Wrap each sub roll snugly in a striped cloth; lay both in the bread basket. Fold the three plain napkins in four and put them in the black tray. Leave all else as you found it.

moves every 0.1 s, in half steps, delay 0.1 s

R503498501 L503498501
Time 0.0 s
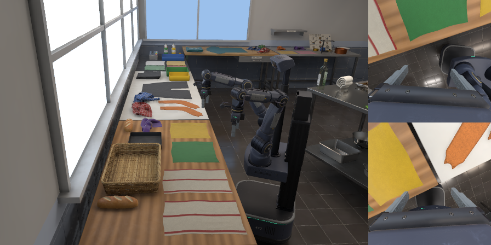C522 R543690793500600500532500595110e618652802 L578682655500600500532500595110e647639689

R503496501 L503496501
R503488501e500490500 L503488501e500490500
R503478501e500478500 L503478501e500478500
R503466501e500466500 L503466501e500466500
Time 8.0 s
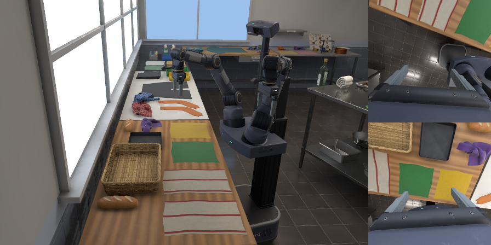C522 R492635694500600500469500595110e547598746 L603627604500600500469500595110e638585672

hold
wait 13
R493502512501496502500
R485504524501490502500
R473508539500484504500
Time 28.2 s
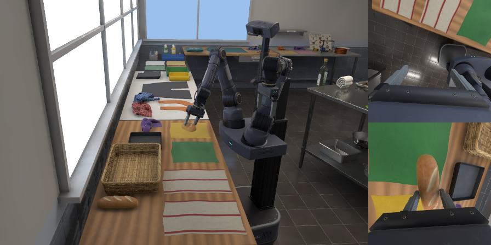C522 R511693700462592488413461472052e558588761 L602627599500600500469500595110e636585667

R501498502
hold
hold
R499500503
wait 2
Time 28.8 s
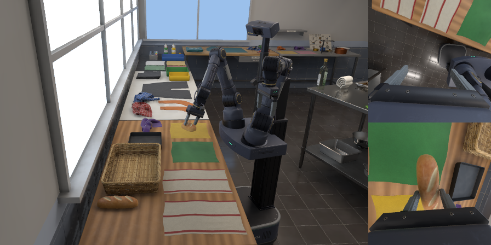C522 R511693700463592488413461472052e557588761 L602627599500600500469500595110e636585667

hold
B500502500
B501507498
B502515496
B503523494
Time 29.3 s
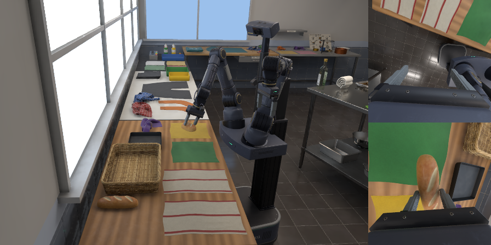C522 R511693699463592488412461472052e558588759 L602627597500600500470500595110e637585664

B504531493
B505538491
B505544489
B506551487
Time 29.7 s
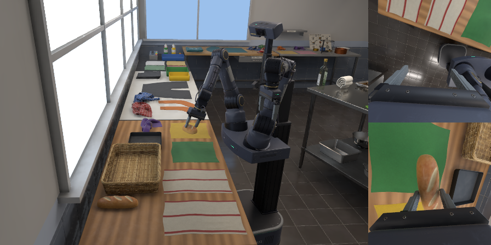C522 R513693687462592489412461474052e562588745 L601627584500600500472500596110e638585648

B507556486
B508562485
B509564484
B509568483
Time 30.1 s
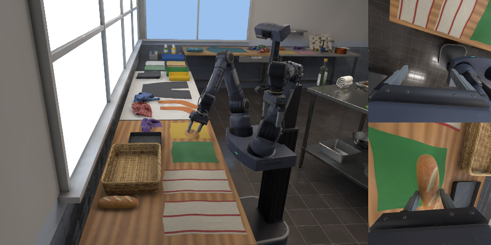C522 R516693667462592490411461478052e568588722 L600627560500600500476500597110e639585622

B509570483
B509571482
B509570482
B509572482
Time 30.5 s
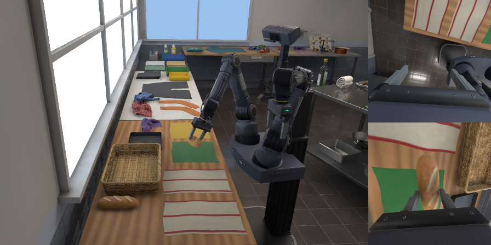C522 R519693643461592492410461483052e573588694 L597627531500600500481500598110e639585590

B509570483
B509567484
B509565484
B508561485
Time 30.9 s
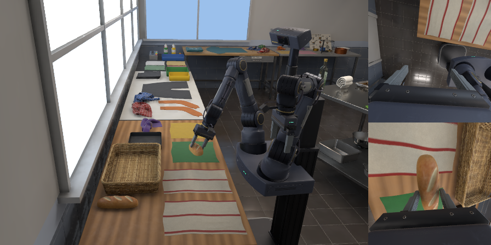C522 R520693618461592494409461487052e577588667 L592627503500600500486500599110e638585560

B507556486
B506551487
B506544489
B505536491
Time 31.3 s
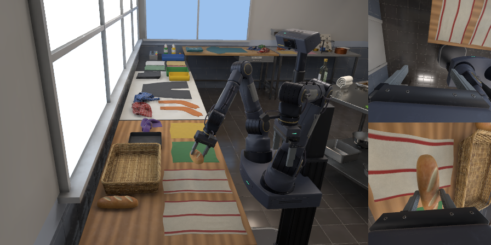C522 R520693599461592496409461491052e579588647 L588627480500600500490500600110e636585538

B504531492
B503523494
B502515497
B501507499
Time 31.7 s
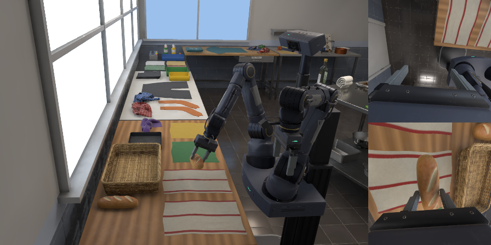C522 R520693589461592497408461493052e579588638 L585627469500600500492500600110e634585528

hold
hold
hold
hold
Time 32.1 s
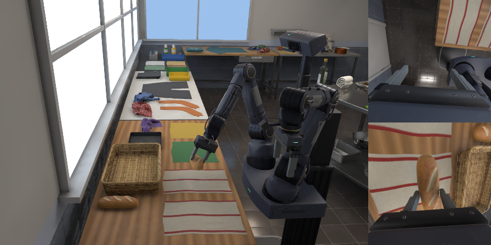C522 R520693589461592497408461493052e579588637 L584627469500600500492500600110e634585527

R506504501503500501500
R508510502506502501500 L502498503
R514516500510504501500
R519522500514504500500
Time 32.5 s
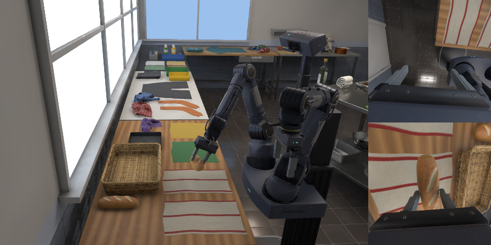C522 R521695589460592500408460493052e579589634 L584627469500600500492500600110e634585527

R519528500517504501500
R519534500519504500500
R518536503520504502500
R517536504518504503500
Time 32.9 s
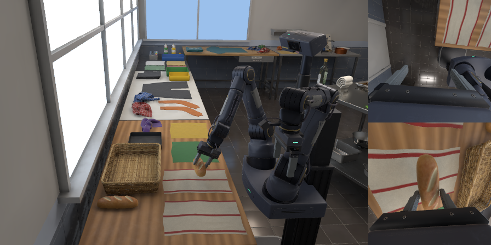C522 R524702588461591513408462490052e575590623 L584627469500600500492500600110e634585527

R514536503513504501500
R509536504507502500500
R508534505
R507530503
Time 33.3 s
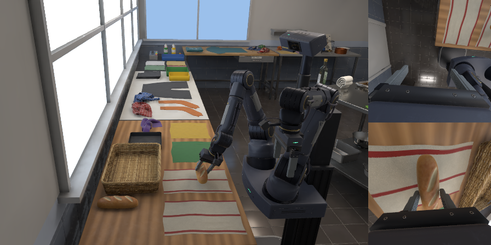C522 R527710589460589522408462489052e572593614 L584627469500600500492500600110e634585527

R506522501
R503516501
hold
hold
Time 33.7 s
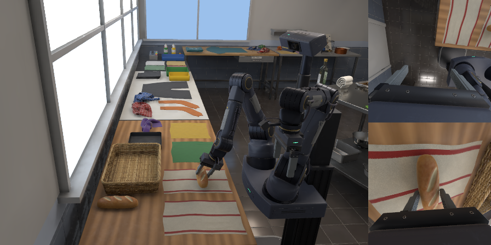C522 R527715589460589521408462489052e571595611 L584627469500600500492500600110e634585527

hold
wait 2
R501500502
R501502502
R504504502
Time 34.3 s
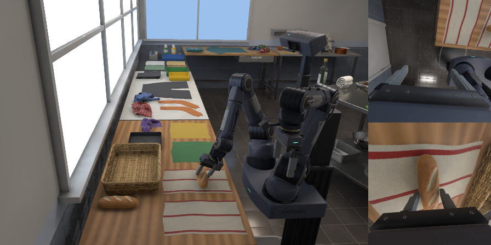C522 R527715589460589521408462489052e571595611 L584627469500600500492500600110e634585527

R504506502
R501508502
R501510502
R503508501
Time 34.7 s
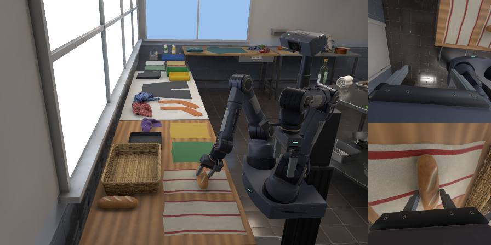C522 R527716589460589521408462489052e570596609 L584627469500600500492500600110e634585527

R504506502
R501504502
R501498502
hold
